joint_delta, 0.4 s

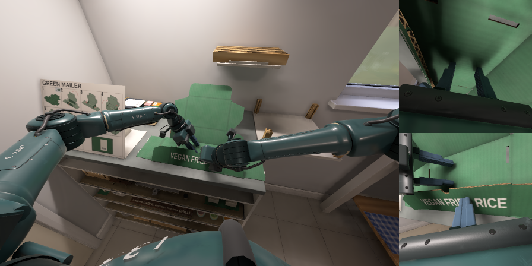R joints 95 18 -113 112 -133 50 -70, 451 58 45, 47 41 -78, 18 -91 -37, 0. L joints 78 39 -91 81 -73 61 -56, 531 121 18, 1 -51 -86, 100 0 1, 39. Torso joints 403. Base. Head 12 40. Camera 111 17 462, 76 16 -64, 20 -98 0

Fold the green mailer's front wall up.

R490496494481498492493500 L495498494497495500498501 T499 B500500500
